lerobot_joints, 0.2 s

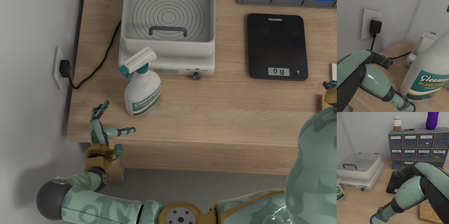R joints 144 86 42 143 71 37 -86, 356 -123 287, 9 75 -66, 99 -13 -1, 81, tips 13 -10 103, 18 89 104, 3 90 105. L joints 71 79 43 98 -68 47 51, 392 337 72, 66 -59 -47, -67 -74 0, 81, tips 12 10 103, 18 -89 104, 3 -90 105. Torso joints 654. Camera -28 224 1155, 38 -1 -93, 4 -100 3
{"right_j1.pos": 144.5, "right_j2.pos": 85.9, "right_j3.pos": 42.0, "right_j4.pos": 143.5, "right_j5.pos": 70.6, "right_j6.pos": 37.4, "right_j7.pos": -85.7, "right_grip.pos": 100, "right_thumb_x.pos": 12.6, "right_thumb_y.pos": -10.3, "right_thumb_z.pos": 103.3, "right_index_x.pos": 17.8, "right_index_y.pos": 89.0, "right_index_z.pos": 104.3, "right_middle_x.pos": 3.4, "right_middle_y.pos": 89.6, "right_middle_z.pos": 105.3, "left_j1.pos": 71.0, "left_j2.pos": 78.7, "left_j3.pos": 43.3, "left_j4.pos": 98.1, "left_j5.pos": -68.5, "left_j6.pos": 47.2, "left_j7.pos": 51.4, "left_grip.pos": 100, "left_thumb_x.pos": 12.3, "left_thumb_y.pos": 10.2, "left_thumb_z.pos": 103.3, "left_index_x.pos": 17.8, "left_index_y.pos": -89.0, "left_index_z.pos": 104.3, "left_middle_x.pos": 3.0, "left_middle_y.pos": -89.8, "left_middle_z.pos": 105.5, "t1.pos": 654.3}

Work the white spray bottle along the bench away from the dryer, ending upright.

{"right_j1.pos": 144.4, "right_j2.pos": 85.8, "right_j3.pos": 42.0, "right_j4.pos": 143.4, "right_j5.pos": 70.6, "right_j6.pos": 37.3, "right_j7.pos": -85.7, "right_grip.pos": 100, "right_thumb_x.pos": 12.6, "right_thumb_y.pos": -10.3, "right_thumb_z.pos": 103.3, "right_index_x.pos": 17.8, "right_index_y.pos": 89.0, "right_index_z.pos": 104.3, "right_middle_x.pos": 3.4, "right_middle_y.pos": 89.6, "right_middle_z.pos": 105.3, "left_j1.pos": 73.7, "left_j2.pos": 89.3, "left_j3.pos": 42.2, "left_j4.pos": 102.9, "left_j5.pos": -77.3, "left_j6.pos": 43.7, "left_j7.pos": 53.7, "left_grip.pos": 100, "left_thumb_x.pos": 12.3, "left_thumb_y.pos": 10.4, "left_thumb_z.pos": 103.5, "left_index_x.pos": 17.7, "left_index_y.pos": -89.0, "left_index_z.pos": 104.5, "left_middle_x.pos": 3.0, "left_middle_y.pos": -90.0, "left_middle_z.pos": 105.5, "t1.pos": 654.3}
